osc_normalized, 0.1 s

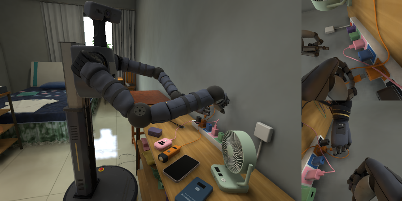R 727 -138 184, 64 21 -73, 2 96 29, 0, tips 21 44 80, 17 47 124, 6 43 75, -10 40 66, -21 34 61. L 701 11 114, 82 37 -44, -43 90 -4, 0, tips 17 -37 107, 20 -52 108, 7 -43 68, -10 -41 60, -21 -40 55. Base. Camera 377 -883 442, -4 96 -28, 100 5 3

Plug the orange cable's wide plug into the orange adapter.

[0.000, 0.000, 0.000, 0.000, 0.000, 0.000, 1.00, 0.000, 0.000, 0.000, 0.000, 0.000, 0.000, 0.000, 0.000, 0.000, 0.000, 0.000, 0.000, 0.000, 0.000, 0.000, 0.001, -0.002, 0.005, 0.000, 0.000, 0.000, 1.00, 0.000, 0.000, 0.000, 0.000, 0.000, 0.000, 0.000, 0.000, 0.000, 0.000, 0.000, 0.000, 0.000, 0.000, 0.000, 0.000, 0.000, 0.000]
